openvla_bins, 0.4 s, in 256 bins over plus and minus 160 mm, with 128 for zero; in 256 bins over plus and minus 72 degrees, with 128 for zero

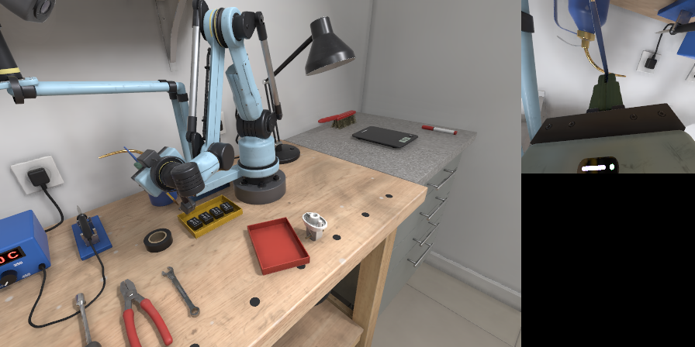R -273 -18 606, -69 -13 71, -57 71 -42, 4. Camera 416, -7 -88 -46

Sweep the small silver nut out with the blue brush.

129 132 130 128 128 128 1
